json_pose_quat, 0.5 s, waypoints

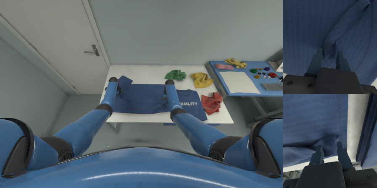R 528 -238 848, -33 0 -94, -2 -100 0, 34. L 622 234 844, 0 0 -100, -100 1 0, 34. Base. Head 0 57. Camera 100 0 1681, 54 0 -84, 0 -100 0
{"right": {"position": [0.528, -0.238, 0.848], "rotation": [0.000, 0.986, -0.009, -0.168], "gripper": 0.034}, "left": {"position": [0.622, 0.234, 0.844], "rotation": [0.001, 0.703, -0.711, 0.000], "gripper": 0.034}, "base": [0.000, 0.000, 0.000], "head": [0.000, 1.000]}

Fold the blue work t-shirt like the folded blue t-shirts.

{"right": {"position": [0.577, -0.250, 0.914], "rotation": [0.010, 0.977, 0.214, 0.014]}, "left": {"position": [0.649, 0.230, 0.905], "rotation": [-0.040, 0.702, -0.710, 0.040]}, "head": [0.003, 1.000]}
